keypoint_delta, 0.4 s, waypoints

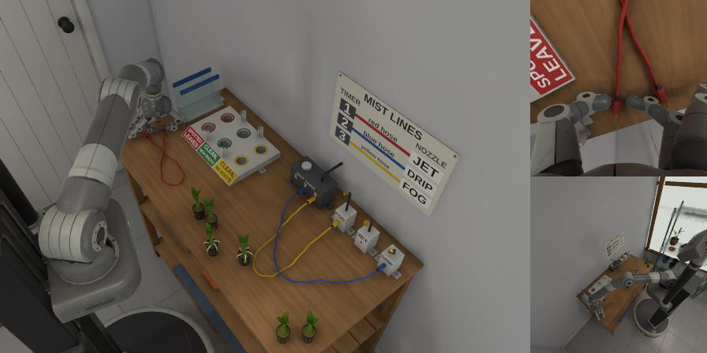R -403 1246 1281, 0 100 -1, -98 0 -18, 22, tips 0 -24 158, 30 125 157, 0 22 160, -30 125 157. Camera 1258, 0 77 64, 100 0 0

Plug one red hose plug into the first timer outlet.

R500506499504499503495500501t500498501i500499500m500500500r500499500
